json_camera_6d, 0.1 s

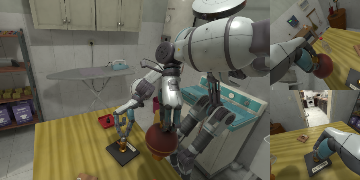R -55 207 730, 2 98 -18, -100 0 -9, 0, tips 21 44 153, 24 69 154, 9 55 79. L 109 120 556, -7 89 45, -15 -46 88, 27, tips 20 -33 153, 29 -81 155, 5 -80 154. Camera 639, 9 -89 -45
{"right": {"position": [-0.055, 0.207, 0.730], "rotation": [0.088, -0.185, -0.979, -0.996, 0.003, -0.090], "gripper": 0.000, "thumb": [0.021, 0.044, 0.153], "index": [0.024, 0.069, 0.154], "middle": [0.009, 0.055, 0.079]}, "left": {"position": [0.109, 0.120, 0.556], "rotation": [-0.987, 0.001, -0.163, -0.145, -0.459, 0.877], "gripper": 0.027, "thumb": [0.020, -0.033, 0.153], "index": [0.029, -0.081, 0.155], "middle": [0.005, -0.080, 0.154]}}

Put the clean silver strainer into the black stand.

{"right": {"position": [-0.057, 0.209, 0.732], "rotation": [0.088, -0.185, -0.979, -0.996, 0.002, -0.090], "gripper": 0.000, "thumb": [0.023, 0.057, 0.149], "index": [0.027, 0.058, 0.150], "middle": [0.009, 0.055, 0.079]}, "left": {"position": [0.109, 0.118, 0.556], "rotation": [-0.987, 0.001, -0.163, -0.145, -0.459, 0.877], "gripper": 0.012, "thumb": [0.025, -0.070, 0.139], "index": [0.029, -0.054, 0.144], "middle": [0.006, -0.070, 0.151]}}
